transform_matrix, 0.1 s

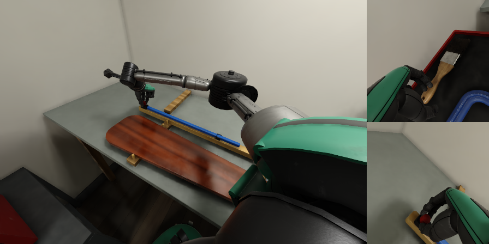R 655 -261 72, 8 1 -100, 62 -78 4, 13, tips 15 29 125, 24 56 126, 7 57 124, -10 43 56, -22 41 51. L 561 575 161, 0 -1 -100, -100 -1 0, 37, tips 15 -21 125, 24 -72 126, 7 -73 125, -10 -40 66, -22 -39 59. Base. Head -39 36. Camera 123 -55 438, 54 -51 -67, -63 -77 8
right matrix: 0.781 0.620 0.078 0.655 0.622 -0.783 0.005 -0.261 0.064 0.044 -0.997 0.072; gripper: 0.013; thumb: 0.015 0.029 0.125; index: 0.024 0.056 0.126; middle: 0.007 0.057 0.124; ring: -0.010 0.043 0.056; little: -0.022 0.041 0.051
left matrix: 0.009 -1.000 0.001 0.561 -1.000 -0.009 -0.006 0.575 0.006 -0.001 -1.000 0.161; gripper: 0.037; thumb: 0.015 -0.021 0.125; index: 0.024 -0.072 0.126; middle: 0.007 -0.073 0.125; ring: -0.010 -0.040 0.066; little: -0.022 -0.039 0.059
base: 0.000 0.000 0.000
head: -0.689 0.633

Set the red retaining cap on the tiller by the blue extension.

right matrix: 0.781 0.620 0.075 0.655 0.622 -0.783 0.006 -0.262 0.062 0.042 -0.997 0.070; gripper: 0.015; thumb: 0.015 0.028 0.125; index: 0.024 0.058 0.126; middle: 0.007 0.060 0.124; ring: -0.011 0.042 0.056; little: -0.021 0.041 0.052
left matrix: 0.009 -1.000 0.001 0.561 -1.000 -0.009 -0.005 0.574 0.005 -0.001 -1.000 0.161; thumb: 0.016 -0.020 0.125; index: 0.024 -0.073 0.126; little: -0.021 -0.039 0.059
head: -0.687 0.633
